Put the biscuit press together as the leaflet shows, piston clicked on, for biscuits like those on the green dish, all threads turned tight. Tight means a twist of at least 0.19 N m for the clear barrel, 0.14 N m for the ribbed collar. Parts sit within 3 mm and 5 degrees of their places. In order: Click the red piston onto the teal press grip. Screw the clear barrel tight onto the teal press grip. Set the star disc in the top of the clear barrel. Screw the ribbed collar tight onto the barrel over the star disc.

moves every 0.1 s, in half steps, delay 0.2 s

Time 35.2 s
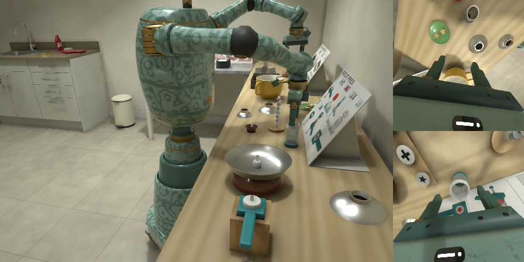C522 R592601509500600500543500590084e534522472 L621562622502600504401503489062e568492670

L462510575501484507500
L460520558498488508500
L462528538497494510500e472578540
L467534516495500509500e484586526
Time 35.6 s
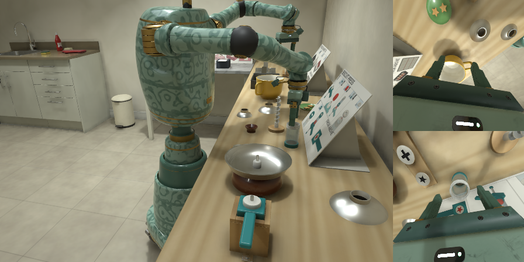C522 R591601509500600500543500590084e534522472 L616562638499600505403500478062e560499680

L471536496496506507500e496582512
Re502500501 L478534477497512505500e504580500
L487528461496516503500e515578488
L495520450496518500500e526570477
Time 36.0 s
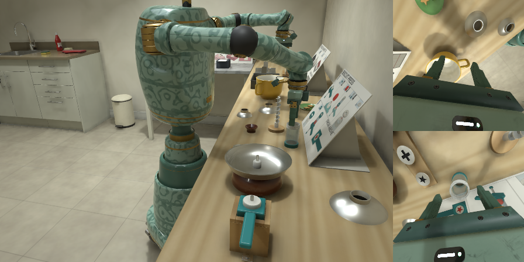C522 R591601509500600500543500590084e534521473 L608569642493600500403493478062e556521686

L499516445497520496500
L506508442498522495500
L508500443499520493500
L508496450499518493500
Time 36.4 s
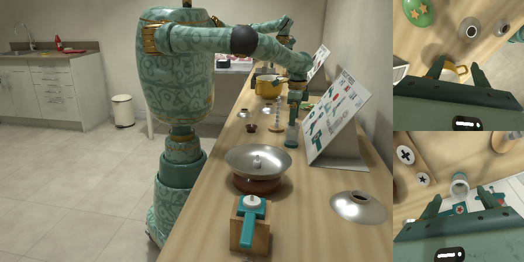C522 R592601509500600500543500590084e534521472 L608573631494600499401494492062e562535681

L508494459501514494500
L506494472501510494500
L503496481500506496500
hold
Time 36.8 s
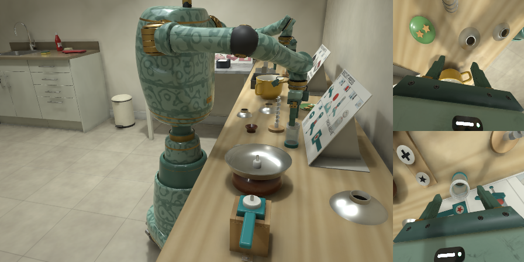C522 R592601509500600500543500590084e534521472 L610573622498600500400498503062e567539676

L498498499
hold
hold
L509502482
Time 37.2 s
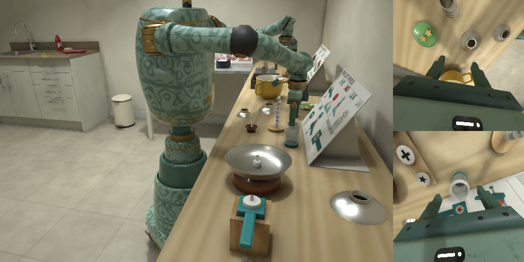C522 R592601509500600500543500590084e534521472 L610572620500600500400500506062e568540674

L523502460
L537504438e546504447
L545506424501502498500e553500435
L549506415
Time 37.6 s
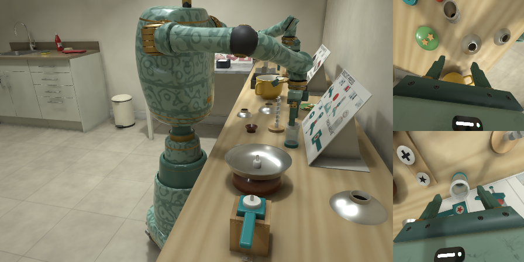C522 R592601509500600500543500590084e534521472 L615573612499600500400499505062e574541667

L551506412e549504415
L552506410
L553508413
L550520414
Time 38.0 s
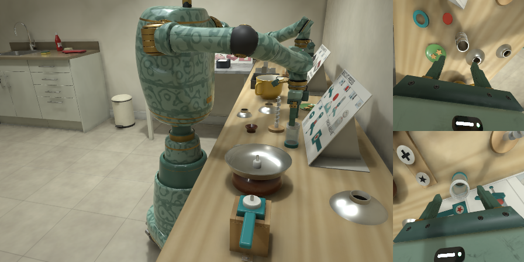C522 R592601509500600500543500590084e534521473 L626575594499600501400499506062e585542649

L547534421
L533560443
L517586468
L507594488e477562474
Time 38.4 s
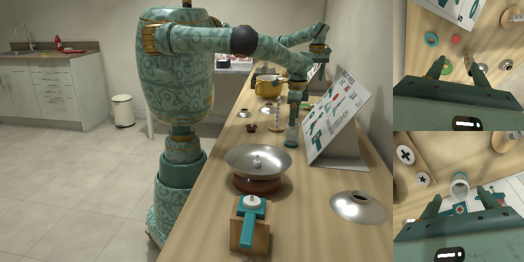C522 R592601509500600500543500590084e534521473 L636582578499600500400499506062e589546629

L501590498e476558485
L497578501
L497568501
L499552502
